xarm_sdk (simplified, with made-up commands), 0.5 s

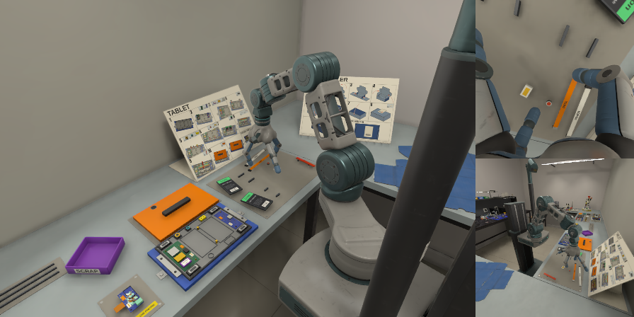R 581 -166 872, 0 1 -100, 96 -27 0, 160, tips 0 -126 136, 51 0 157, 0 125 137, -51 0 158. Base. Camera -138 514 1473, 68 -52 -52, -63 -78 -4
arm.set_servo_cartesian([581.2, -166.1, 872.2, -179.8, -0.3, 74.4])
arm.set_gripper_position(850)
arm.move_thumb(0.0, -126.1, 135.6)
arm.move_index(51.1, 0.0, 157.5)
arm.move_middle(0.0, 125.0, 136.6)
arm.move_ring(-51.0, 0.0, 157.6)
base.move(0.0, 0.0, 0.0)

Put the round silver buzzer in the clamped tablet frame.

arm.set_servo_cartesian([592.8, -212.4, 851.5, -180.0, -0.1, 69.5])
arm.move_thumb(0.0, -126.2, 135.5)
arm.move_index(51.3, 0.0, 157.4)
arm.move_middle(0.0, 125.8, 136.2)
arm.move_ring(-52.0, 0.0, 157.5)
